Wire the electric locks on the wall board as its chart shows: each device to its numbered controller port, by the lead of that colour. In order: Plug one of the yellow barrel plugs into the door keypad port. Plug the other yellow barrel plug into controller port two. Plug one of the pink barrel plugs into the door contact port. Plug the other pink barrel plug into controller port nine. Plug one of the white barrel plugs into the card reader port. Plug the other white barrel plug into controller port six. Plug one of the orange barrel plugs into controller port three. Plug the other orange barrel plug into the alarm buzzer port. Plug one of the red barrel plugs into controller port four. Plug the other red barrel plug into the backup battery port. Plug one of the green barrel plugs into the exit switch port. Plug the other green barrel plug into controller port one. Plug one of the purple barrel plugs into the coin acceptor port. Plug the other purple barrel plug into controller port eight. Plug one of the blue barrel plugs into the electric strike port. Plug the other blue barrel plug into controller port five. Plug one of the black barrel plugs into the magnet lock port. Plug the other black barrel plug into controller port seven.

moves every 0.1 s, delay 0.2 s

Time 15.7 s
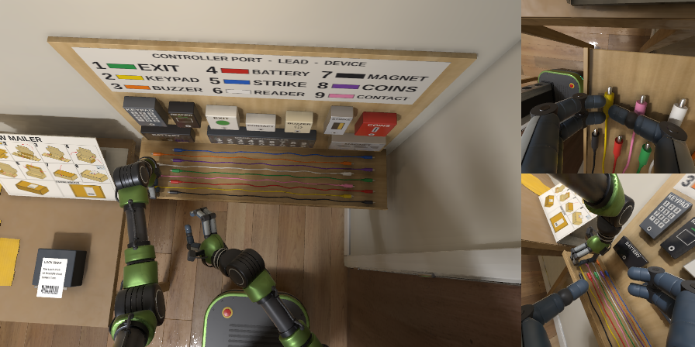C578 R444774278441521578548431554048t500467629i512532631m488532631e537757175 L405816308498597477505524597002t500509628i512489631m488490631e422745220

L501502502
L501502505
L501502508
L501502509
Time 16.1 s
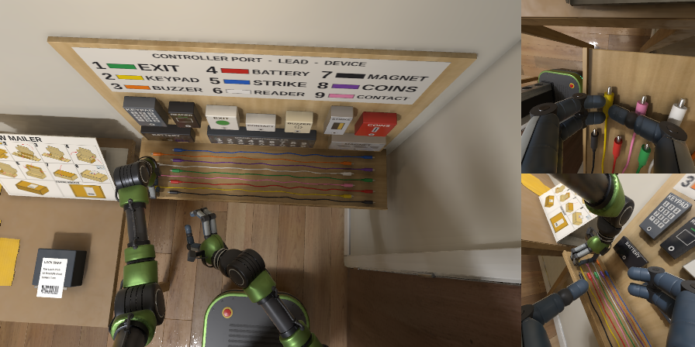C578 R444774278441521578548431554048t500467629i512532631m488532631e537757175 L405816308498597476505524597003t500509628i512488631m488490631e422745221

L501502508503501500500
L501502506506501499500
L501502503510502499500
L501502501513503498500
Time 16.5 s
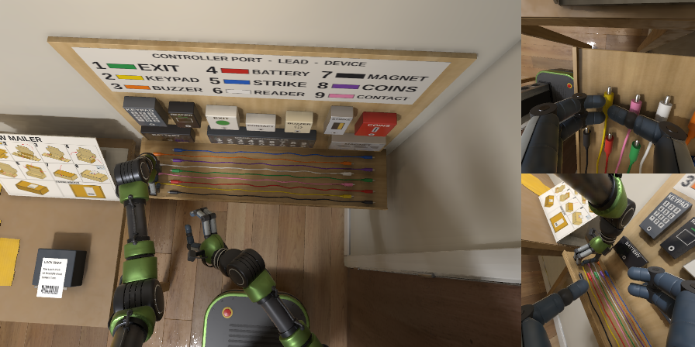C578 R444774278441521578548431554048t500467629i512532631m488532631e537757175 L406816312498598479506521598002t500508627i512488631m488490631e422743223

L500502500515503499500
L500502500515503499500t500500501i500503499
L500501500511502499500t500499500i500501500m500501500
L501500500t500500499i500499500m500499500
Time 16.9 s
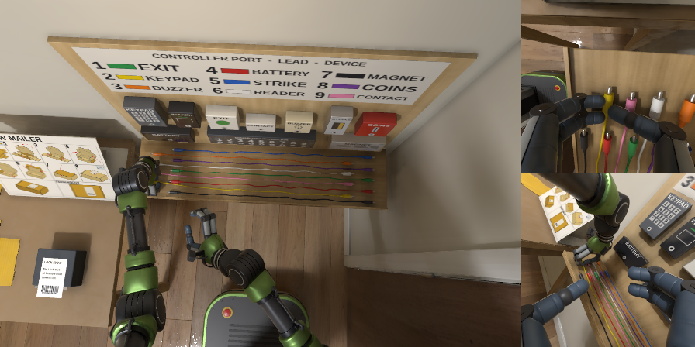C578 R444774278441521578548431554048t500467629i512532631m488532631e537757175 L406816313499600493509507599002t500508628i512488631m488490631e422747216

L501497500t500502499i500498500m500498500
L501493500t500504500i500497500m500496500
L501488500t500505500i500496500m500495500
R501499498 L502484499500499500500t500509501i500493500m500492500
